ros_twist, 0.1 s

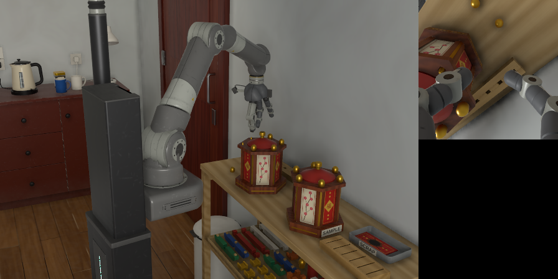R 624 285 213, 0 -1 -100, 83 56 0, 40, tips 0 -32 175, 30 125 157, 0 31 178, -30 124 157. Base. Camera -559 -1283 826, 49 81 -33, 85 -52 0

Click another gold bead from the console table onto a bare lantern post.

twist: {linear: {x: -0.005, y: 0.107, z: -0.202}, angular: {x: 0.01, y: 0.00, z: -0.52}}
gripper: {position: 0.040}
thumb: {thumb_x: 0.000, thumb_y: 0.000, thumb_z: 0.000}
index: {index_x: 0.000, index_y: 0.000, index_z: 0.000}
middle: {middle_x: 0.000, middle_y: 0.000, middle_z: 0.000}
ring: {ring_x: 0.000, ring_y: 0.000, ring_z: 0.000}
cmd_vel: {linear: {x: 0.000, y: 0.000}, angular: {z: 0.00}}
